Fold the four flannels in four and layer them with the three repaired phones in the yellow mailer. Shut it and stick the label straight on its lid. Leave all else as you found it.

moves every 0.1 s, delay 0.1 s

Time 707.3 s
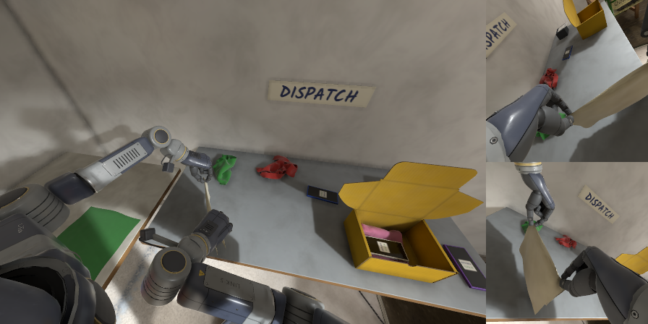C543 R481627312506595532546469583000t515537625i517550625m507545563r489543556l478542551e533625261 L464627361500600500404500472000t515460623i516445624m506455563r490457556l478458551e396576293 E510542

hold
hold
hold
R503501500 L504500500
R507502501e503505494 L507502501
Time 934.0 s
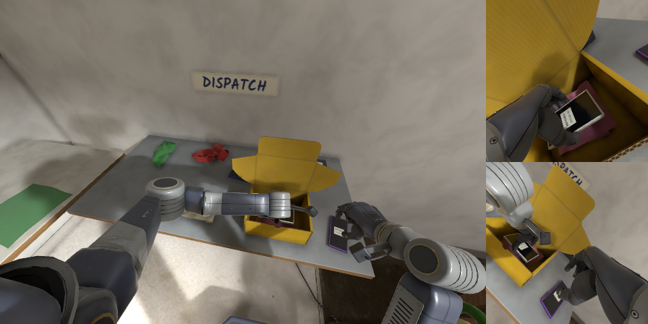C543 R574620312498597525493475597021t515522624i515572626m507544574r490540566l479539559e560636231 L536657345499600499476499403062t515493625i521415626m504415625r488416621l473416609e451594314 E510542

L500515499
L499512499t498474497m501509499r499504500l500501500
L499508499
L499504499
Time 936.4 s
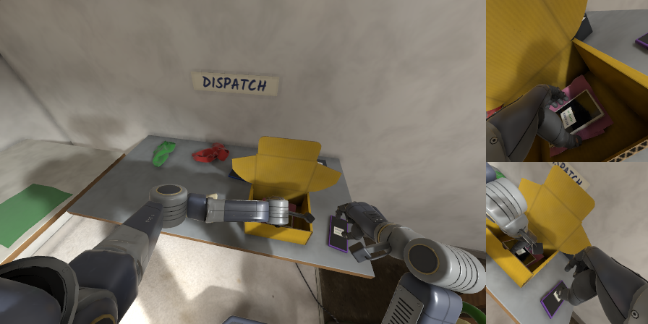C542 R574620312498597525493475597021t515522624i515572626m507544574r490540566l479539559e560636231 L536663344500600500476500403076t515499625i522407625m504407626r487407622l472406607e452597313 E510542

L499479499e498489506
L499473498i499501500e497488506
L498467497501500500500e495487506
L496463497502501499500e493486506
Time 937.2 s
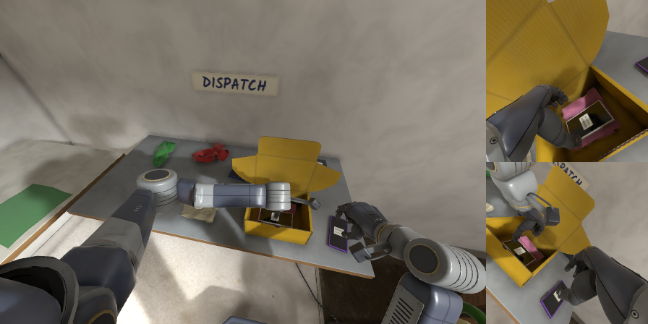C542 R574620312498597525493475597021t515522624i515572626m507544574r490540566l479539559e560636231 L534639343501600504474504403076t515499625i521408625m504407626r487407622l472406607e447587317 E510542

L479480494503505500500
L473483492503506499500e466494496
L466486490502506498500e459493492
L462488489502506499500e454495488
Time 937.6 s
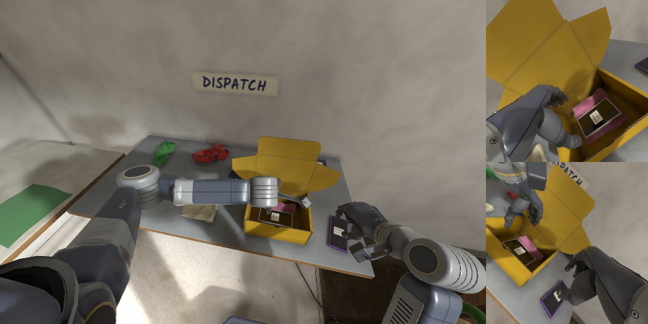C543 R574620312498597525493475597021t515522624i515572626m507544574r490540566l479539559e559636231 L524629341503600509466509406076t515499625i521408625m504407626r487407622l472406607e431583315 E510542

L461491489503507499500e453496483
L462495490503507499500
L463499491501508500500
L466502491500510500500
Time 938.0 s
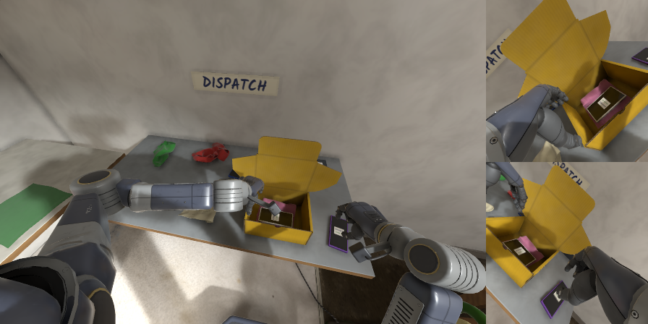C542 R574619312498597525493475597021t515522624i515572626m507544574r490540566l479539559e560636231 L507626337506599512457514411076t515499625i521408625m504407626r487407622l472406607e411582306 E510542

L469505493500510500500e461492470
L472507494500508500500e467490472
L479506495500506500500
L485505496500505500500
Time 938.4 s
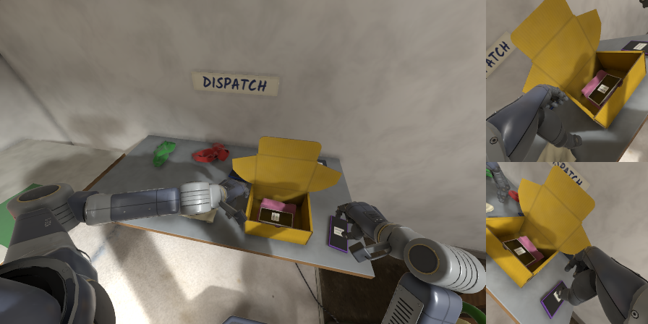C542 R574620312498597525493475597021t515522624i515572626m507544574r490540566l479539559e560636231 L494628334508599512445514418076t515499625i521408625m504407626r487407622l472406607e396579293 E510542

L492503497
hold
hold
hold
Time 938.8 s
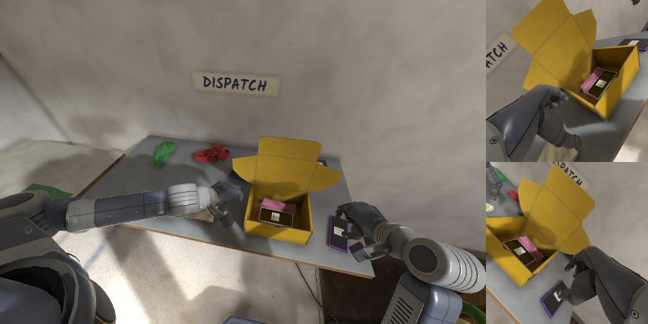C542 R574620312498597525493475597021t515522624i515572626m507544574r490540566l479539559e560636231 L491629333508599512442514420076t515499625i521408625m504407626r487407622l472406607e394578291 E510542

B500503500
B501509500
B503518500
B504528499
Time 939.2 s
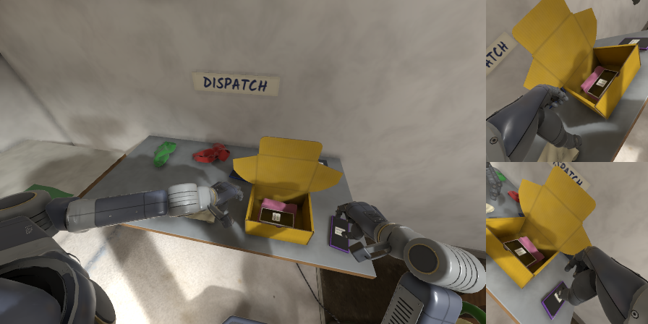C542 R574620312498597525493475597021t515522624i515572626m507544574r490540566l479539559e560636232 L491629333508599512442514420076t515499625i521408625m504407626r487407622l472406607e394578291 E510542

B505538499
B507546499
R497498499500500500500 B508552499
B508556499
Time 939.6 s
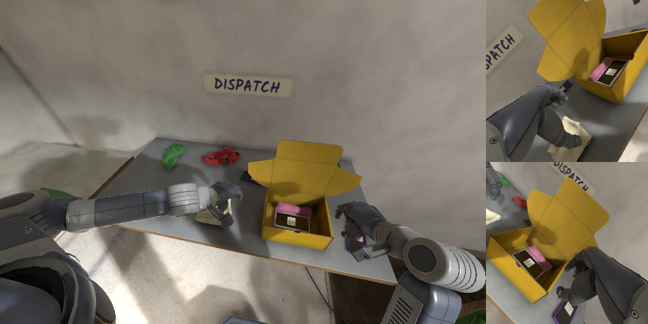C542 R574620312498597525493475597021t515522624i515572626m507544574r490540566l479539559e562636231 L491629333508599512442514419076t515499625i521408625m504407626r487407622l472406607e396578290 E510542

R500500499 B508560499
B509563499
B509564498
B509563498
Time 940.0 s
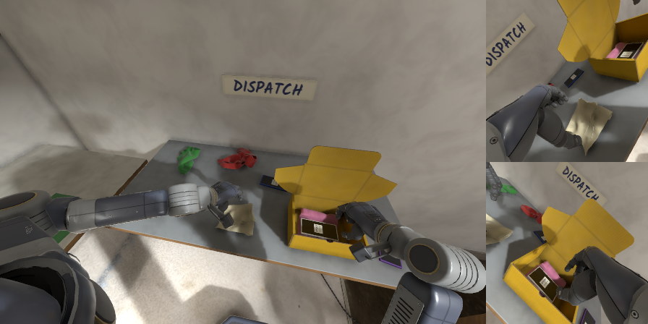C542 R574620312498597525493475597021t515522624i515572626m507544574r490540566l479539559e560636232 L491629333508599512442514420076t515499625i521408625m504407626r487407622l472406607e394578291 E510542

B509561499
B508558499
B507553499
B507547499
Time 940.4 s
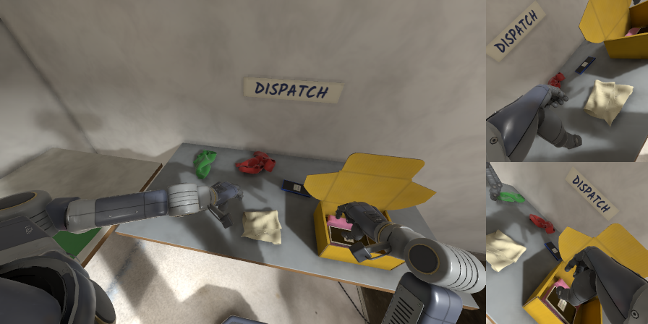C543 R574619312498597524493476597021t515522624i515572626m507544574r490540566l479539559e564636230 L491629333508599511442514419076t515499625i521408625m504407626r487407622l472406607e397578290 E510542

B506540500
B504531499
B503522499
B502513500
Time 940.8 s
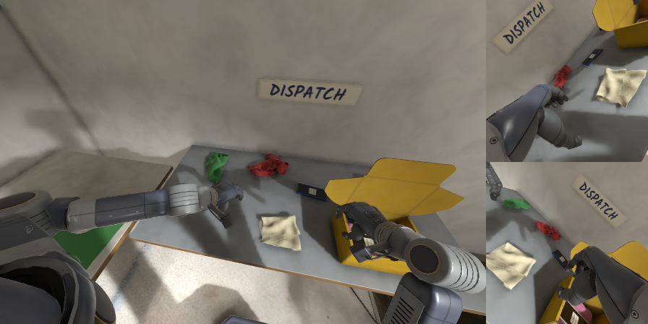C543 R575619312498597524493476597021t515522624i515572626m507544574r490540566l479539559e563636231 L492629333508599511442514419076t515499625i521408625m504407626r487407622l472406607e397578290 E510542

hold
hold
hold
hold
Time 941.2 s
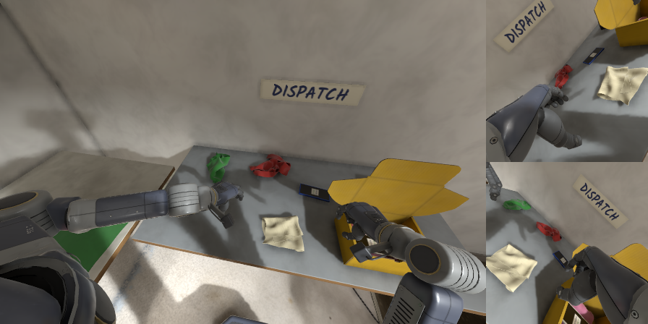C542 R574620312498597524493475597021t515522624i515572626m507544574r490540566l479539559e560636232 L491629333508599512442514420076t515499625i521408625m504407626r487407622l472406607e394578291 E510542

hold
hold
hold
hold
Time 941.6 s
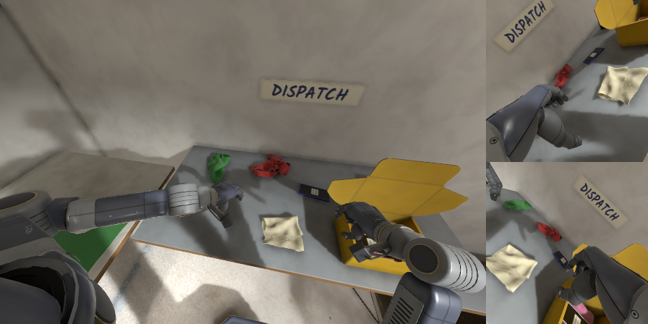C542 R574619312498597524493475597021t515522624i515572626m507544574r490540566l479539559e560636231 L491629333508599511442514419076t515499625i521408625m504407626r487407622l472406607e394578291 E510542

hold
Ll500501501
Lt500502500i499497501m500511497r500504500
Lt500507500i497492500m500529487r500524494l501513503
Lt500511499i495489499m501545465r502547473l505541496
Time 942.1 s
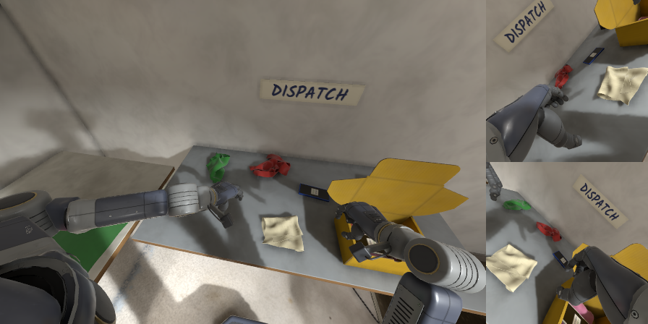C542 R574619312498597524493475597021t515522624i515572626m507544574r490540566l479539559e560636231 L491629333508599511442514419075t515500625i520405626m504414624r487410622l472407608e394578291 E510542

Lt500511498i495491498m502535458r502545455l507554471
Lm502519463r504528455l505540453
Li499498499r502508473l502514459
Ll500500480
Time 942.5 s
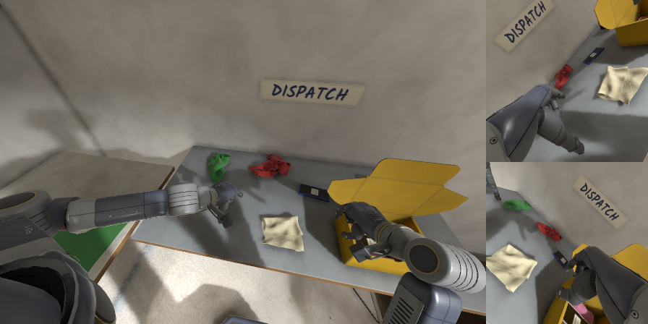C542 R574620312498597524493475597021t515522624i515572626m507544574r490540566l479539559e560636231 L491629333508599512442514419071t515512623i515395624m506455579r490460575l479464573e394578291 E510542

Lr500500494l501498493
Ll501499496
Lr500500498l501500498
Lr500500499l500500499
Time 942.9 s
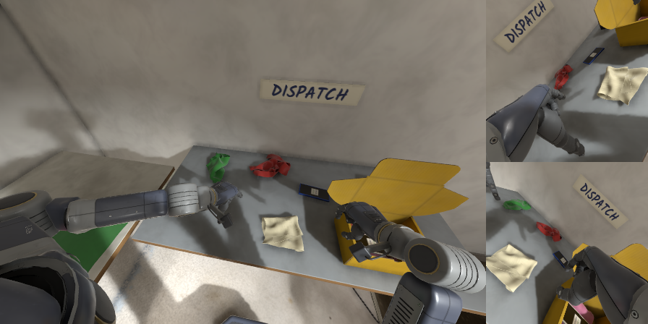C542 R574620312498597524493475597021t515522624i515572626m507544574r490540566l479539559e560636231 L491629333508599511442514419070t515512623i515397625m506456575r490460567l479461560e394578291 E510542

hold
hold
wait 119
R498501499500498500500t500502500i500498500 L502501498500502500500t500496501i500502500
R496502500499496500500t500504499i500496499 L504503497500503500500t500485501i500510501
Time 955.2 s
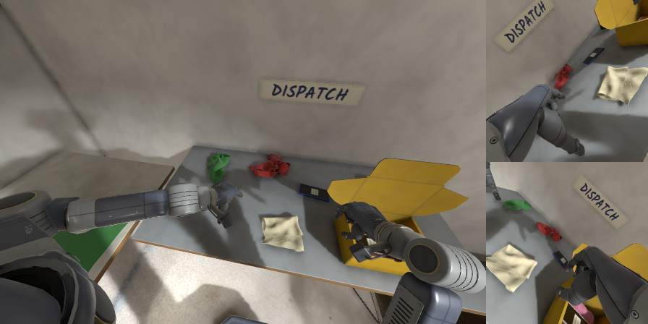C542 R574620312498597524492475597021t515522624i515572626m507544574r490540566l479539559e560636231 L491629333508599511442514420071t515512623i515396624m506456575r490460567l479461560e394578291 E510542

R494503501498494499500t500508498i500491498m500500498r500500497l500500498 L506506497500505501500t500483502i500512501
R492504501498492499500t500501500i500498500m499500500r500500499l500500501 L509508496500508501500t500486501i500510500
R491506501498490499500t500504500i500496500m500500499r500500499l500500499 L511509495499509501500t500488500i500510499
R490507502498488499500t500497501i500504501m500500502r500500502l500500501 L512510494499509502500t500489500i500511500
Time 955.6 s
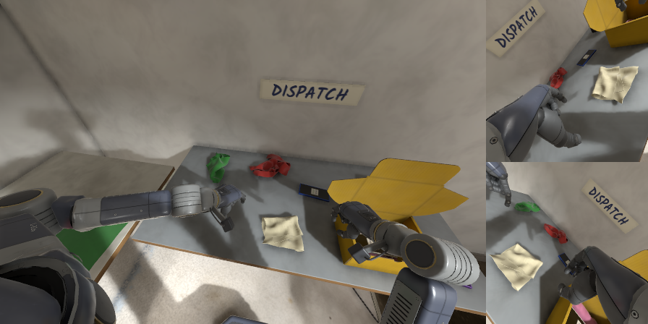C542 R570622313496598521480479596014t515526624i515567625m506543573r490540565l479539559e561636233 L495633332508599510433513427045t515494625i515411625m506456575r490460567l479461560e396578293 E510542

R489507502498488499500r500500501 L512511494499510502500t500489500i500512500
R489509501497488499500 L512511494499511501500t500489500i500512500
R490510501497487499500 L513510494500511501500t500491500i500512500
R490510502497487499500 L512511494500511502500t500492500i500511500
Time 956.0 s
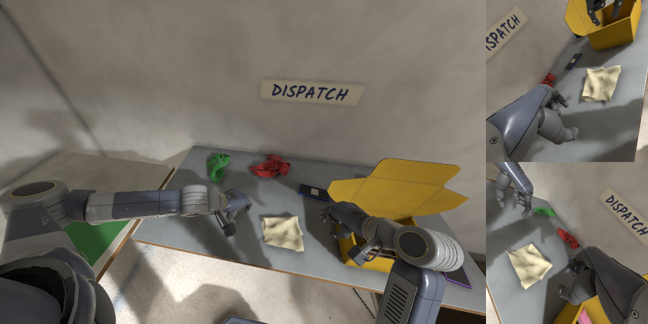C542 R566625313495598517464483592016t515525624i515569625m507544574r490540566l479539559e563636234 L500637330507599508423510436027t515482625i515424625m506456575r490460567l479461560e398577297 E510542

R491510502497488498500 L513511494499511501500t500497500i500505500
R491511501498488498500 L513511494499511501500t501497500i500504500e513490514
R491511501498488499500 L512511494499510501500
R491512501497488499500 L512511494499510502500t501494499i501507499m500500498r500499498l500500499
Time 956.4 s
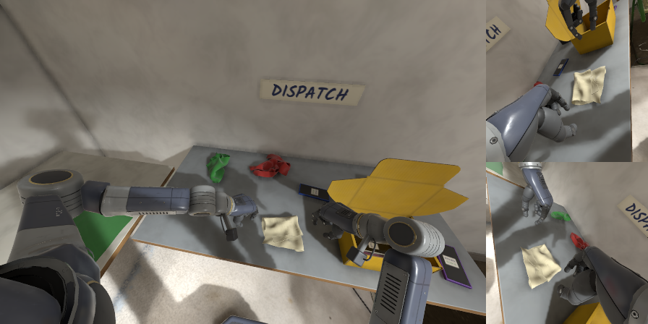C542 R561631314495599511445488583017t515525624i515569625m507544574r490540566l479539559e565636236 L506643327506600505413507452017t515476625i515432626m506456575r490460567l479461560e405573304 E510542

R492512501497487499500 L513511494499511502500t500498499i500502499m500500499r500500499
R492512501497487499500 L513511494499511501500t500499500i500499500l501500500
R493513501498488499500 L512511494500511501500m500500501r500500501l500500501
R493513501498488498500 L512511494500511501500
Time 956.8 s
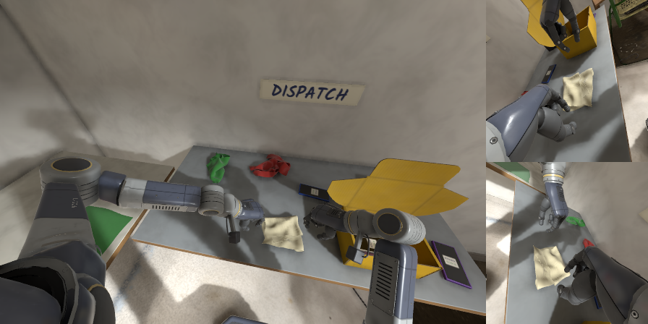C543 R558637315495600505430492571017t515525624i515569625m507544574r490540566l479539559e566635238 L511649325504600503406504467014t515474624i516434625m506456574r490460566l479461559e412570309 E510542

R493514500498488498500 L513511494499511501500i499499500
R494515500499488498500 L513511494499510502500
R494516501499488498500 L512511494499510502500e524492512
R495516501499488498500 L511510494499510501500e522494510
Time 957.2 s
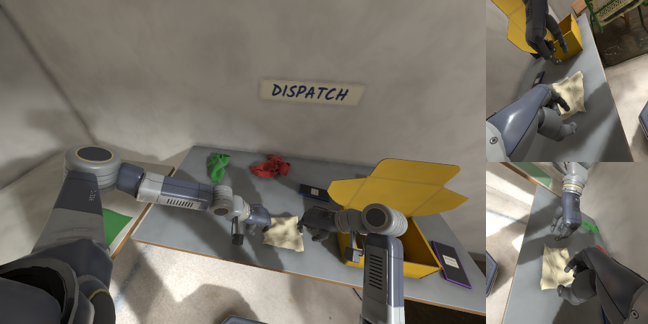C543 R555643315497600503419496558017t515525624i515569625m507544574r490540566l479539559e567635240 L516653323502600501402502481015t515474625i515433625m507456574r490460566l478461560e419567314 E510542

R496515500499489498500 L511509495500509501500
R496513499499491499500 L509508495500508501500
R496509499499493499500 L507506495499506500500
R497506499500495499500 L505504496499504500500
